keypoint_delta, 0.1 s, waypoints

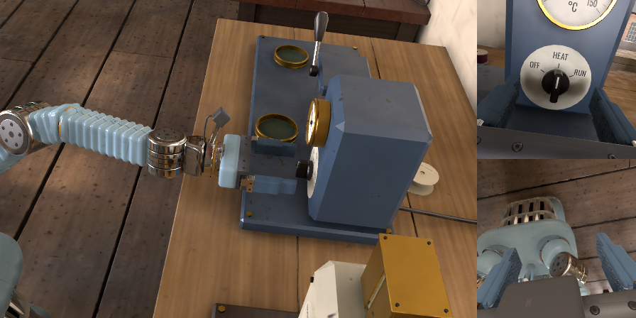R -364 684 379, 0 100 0, -7 0 -100, 94. L 153 623 648, 100 0 -8, -8 0 -100, 85. Camera 1575, 7 68 73, 100 -10 0

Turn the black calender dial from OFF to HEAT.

R500500500500500501500500501 L453500503500500492501503510
